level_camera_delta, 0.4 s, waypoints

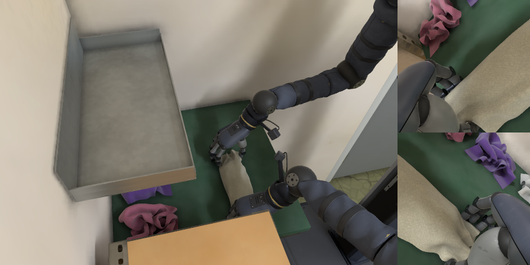R 97 803 566, 2 100 -7, -95 0 -32, 66, tips 15 10 124, 21 88 126, 4 93 125, -12 85 121, -28 87 109. L 128 803 353, 0 100 -10, 100 1 6, 42, tips 15 -20 124, 20 -79 125, 4 -75 125, -13 -71 122, -28 -73 110. Camera 818, 0 76 64, 100 1 0

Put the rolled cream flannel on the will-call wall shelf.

R501502500500500499517t500488500i500507500m500502500r500511500l500508498 L502504500500500499533t500519500i501486500m500483500r500479500l500480498
